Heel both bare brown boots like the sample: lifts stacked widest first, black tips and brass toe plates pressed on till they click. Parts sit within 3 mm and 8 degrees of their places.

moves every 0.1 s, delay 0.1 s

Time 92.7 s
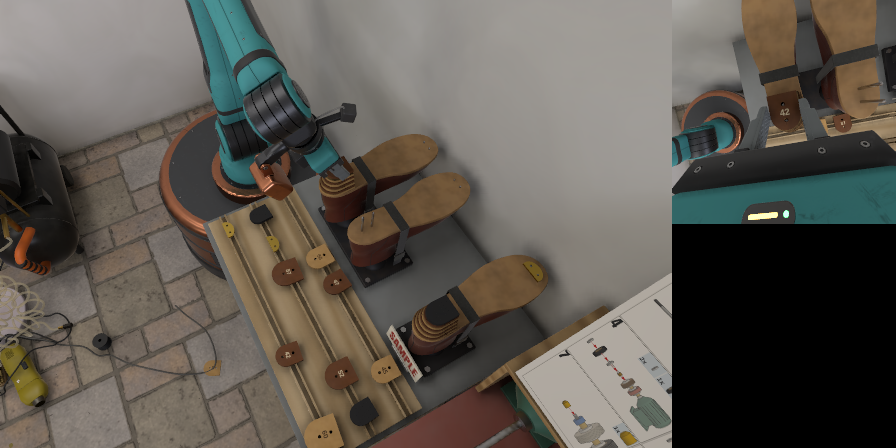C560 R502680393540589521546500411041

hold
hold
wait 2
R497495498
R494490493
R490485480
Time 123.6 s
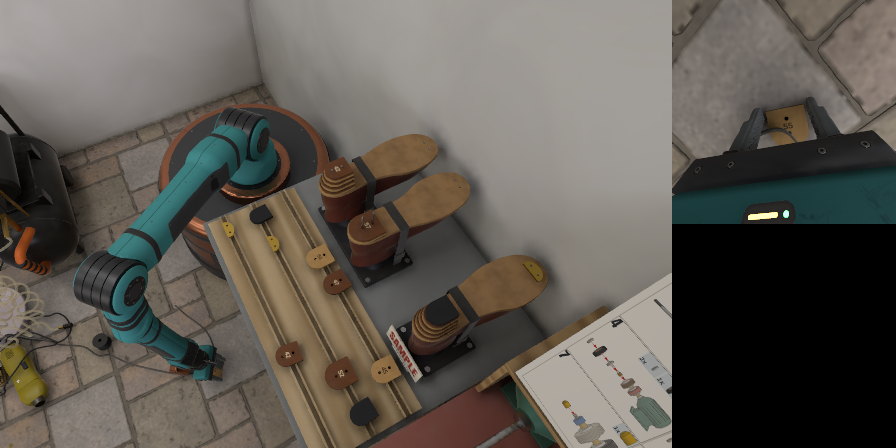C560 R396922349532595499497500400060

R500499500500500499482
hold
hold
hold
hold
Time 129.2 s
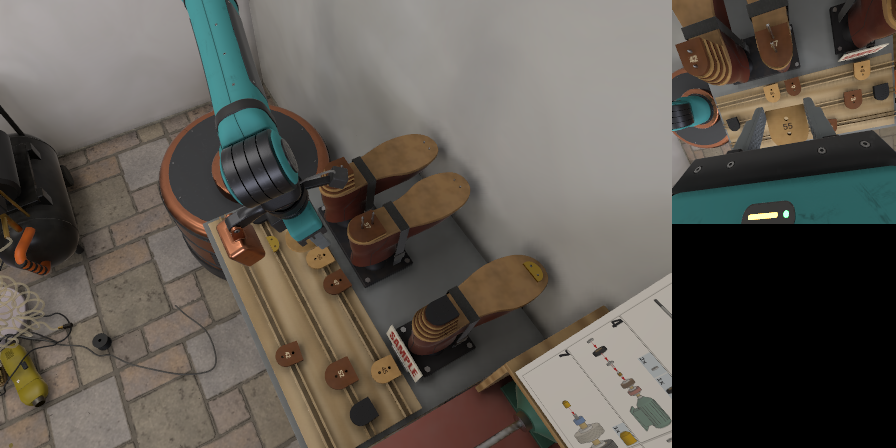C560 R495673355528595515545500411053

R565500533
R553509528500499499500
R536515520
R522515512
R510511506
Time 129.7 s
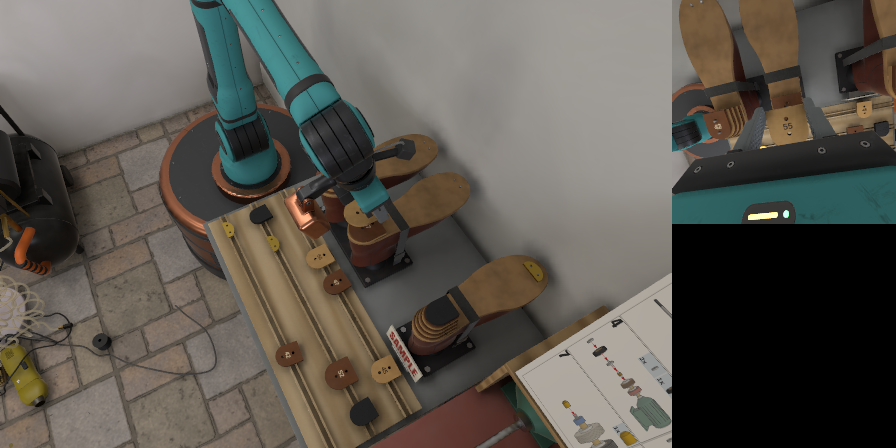C560 R519674367529595515547500412053

hold
hold
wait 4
R499500501
hold
hold
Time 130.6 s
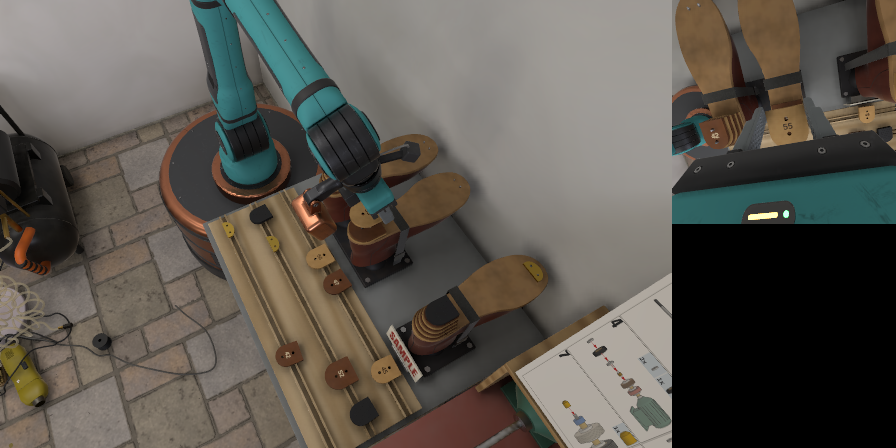C560 R520677368529594516547500412053

hold
R500500501500500500490
R501502502
R501503502
R501504501
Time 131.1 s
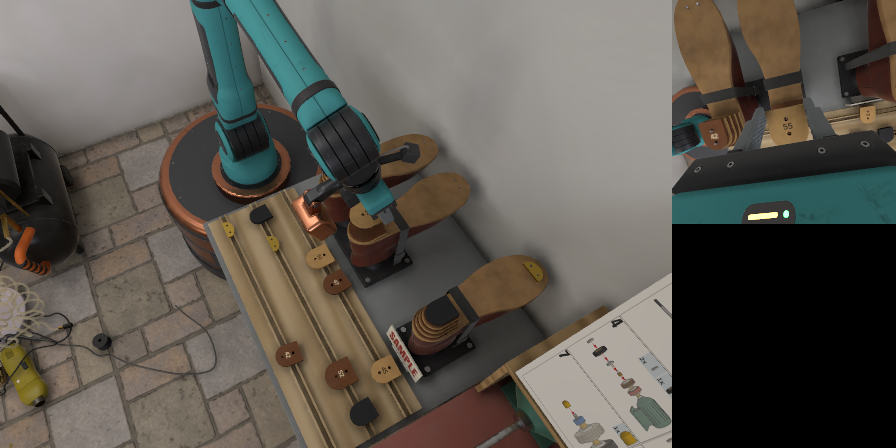C560 R521677368529594516547500412052

R500505501
R500507501
R499511501
R499515501
R500519501
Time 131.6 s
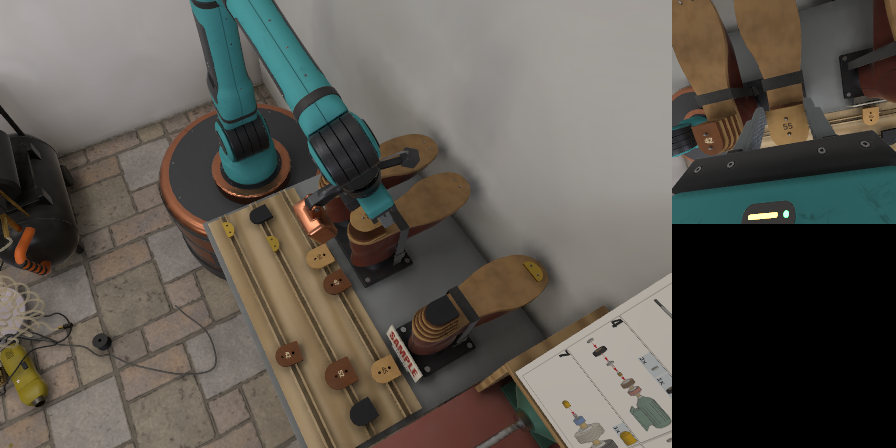C560 R521681368529594516547500412052

R500519501
R500514500
R499508501500500500510
R499504501
hold
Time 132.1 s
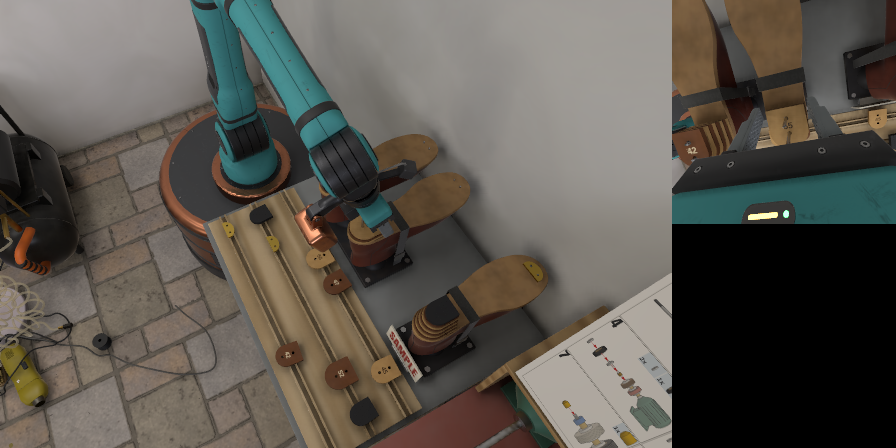C560 R521688368529594516547500412062

hold
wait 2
R497494499
R492489495
R481485485
R472485473
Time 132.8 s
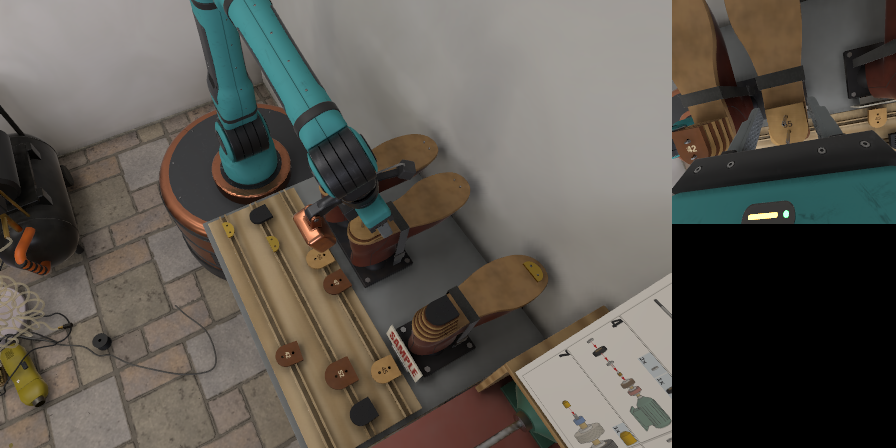C560 R520687367529594516547500412062

R468493460500500499500
R469504451501501498500
R477517446501501497500
R484526444502501496500
R491533445502501496500
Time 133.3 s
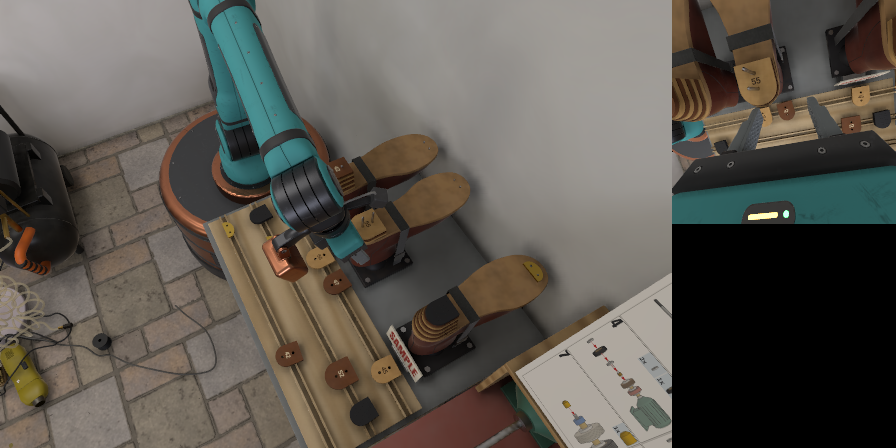C560 R508686350532593517546500411062

R494537446502501496500
R495538448501501496500
R495539449501501496500
R495539449501501497500
R495540450501501497500
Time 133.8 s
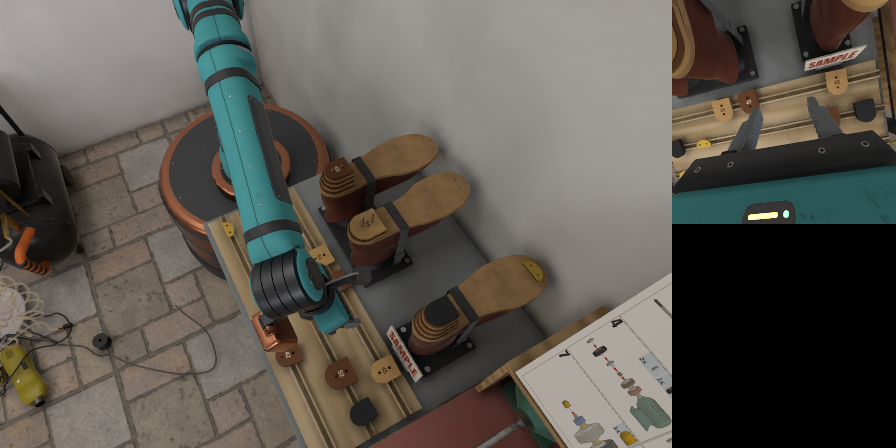C560 R505702326538591519545500411062

R495539453
R495537460
R497530472
R498522483
hold
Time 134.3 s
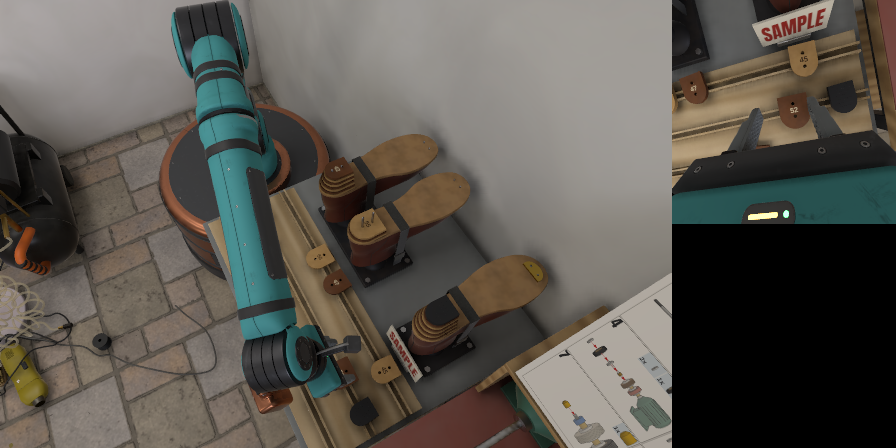C560 R503719306540589521545501411062

R500504498
hold
R500499501
hold
hold
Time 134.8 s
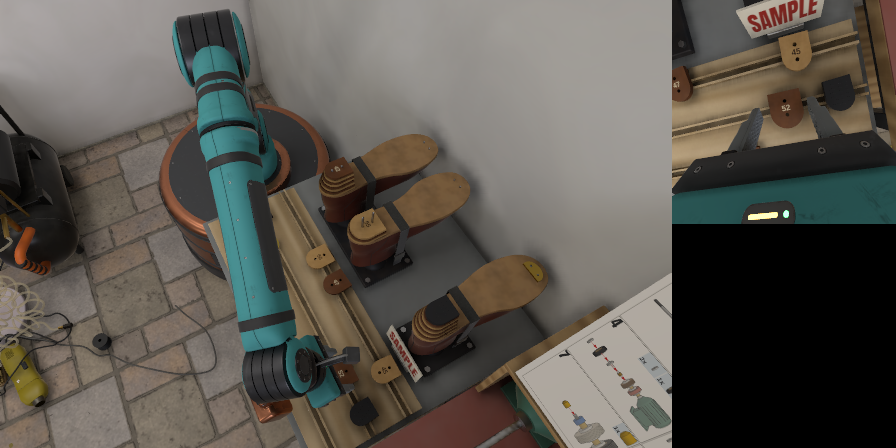C560 R503722304540589520545500411062

hold
R501498502
hold
hold
R500498501
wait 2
R501506501500499499500
R501514501
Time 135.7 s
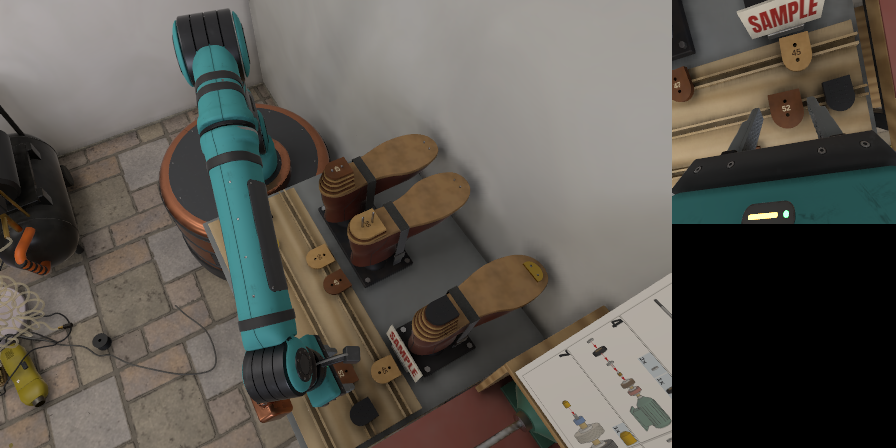C560 R503722304540589520545500411062

R501517501
R500514501
R500507501
hold
hold
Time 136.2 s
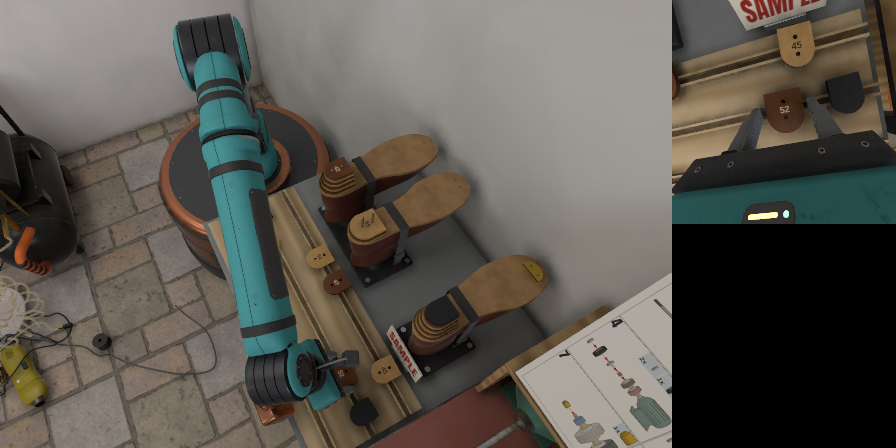C560 R503728304541589521545500411062

R500499501500500500478
hold
hold
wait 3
R501493502500500500508
R501486504
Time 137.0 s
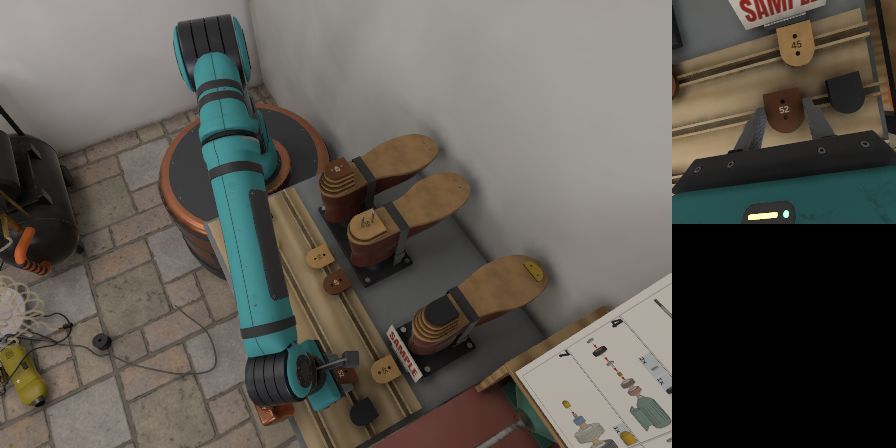C560 R503728304541589521545500411051

R503473510
R505463517
R508453525
R509449530
R510447534
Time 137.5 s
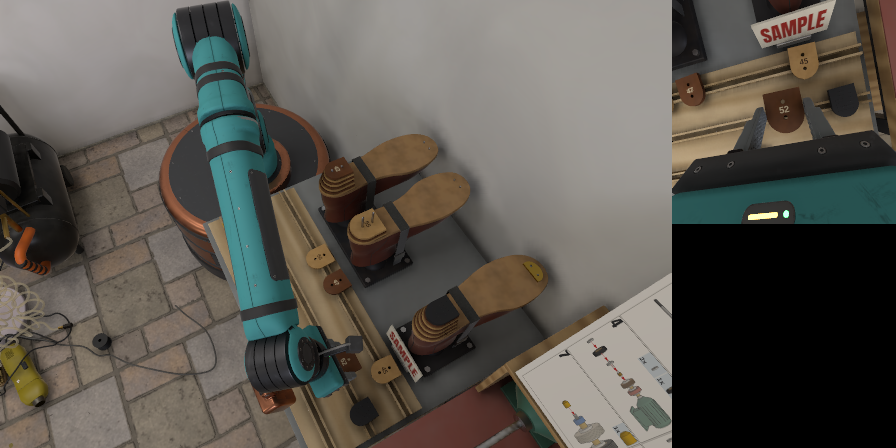C560 R505717309541589521545500411052

R510448537500499500500
R511450540
R511451541
R510452542501499499500
R510453544
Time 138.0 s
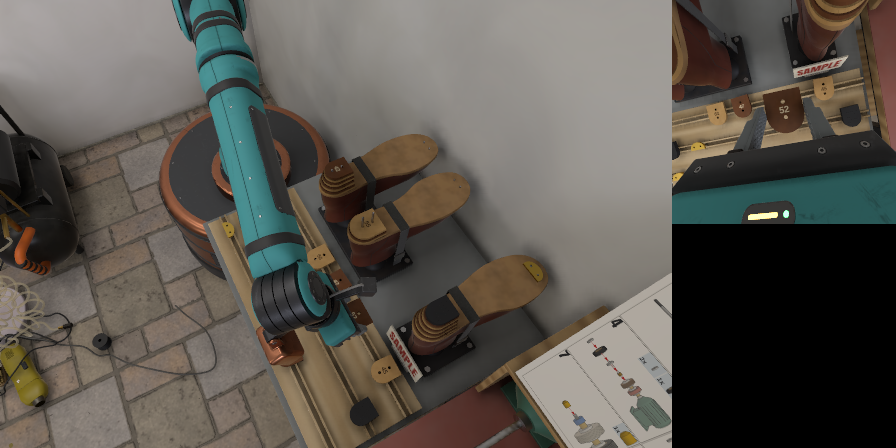C560 R509695325540589520546500411052

R509457548
R509463552500499500500
R508469556
R508476558
R507484555
